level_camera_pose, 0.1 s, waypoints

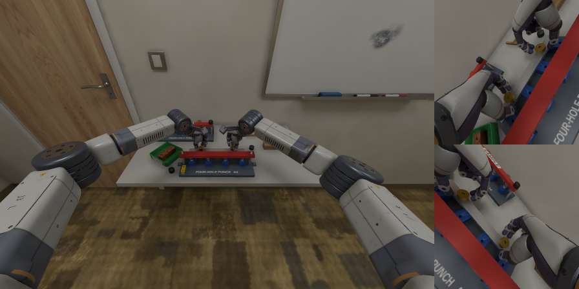R 79 469 579, 1 100 0, -31 0 95, 34, tips 15 22 124, 24 72 125, 6 71 125, -10 40 64, -21 39 59. L -81 470 578, 0 100 0, -47 0 -88, 34, tips 15 -22 124, 24 -71 125, 6 -72 125, -10 -40 66, -21 -39 58. Base. Head 0 38. Camera 528, 0 62 79, 100 0 0
R520617395501600500469500595034t500500500i500500500m500500500r500500500l500500500 L480618395500600500453500412034t500500500i500500500m500500500r500500500l500500500 B500500500 E500500

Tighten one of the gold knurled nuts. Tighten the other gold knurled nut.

R520617395500600500437500578035t499500500r500500501 L480618394500600500488500401034l500500501 E498500
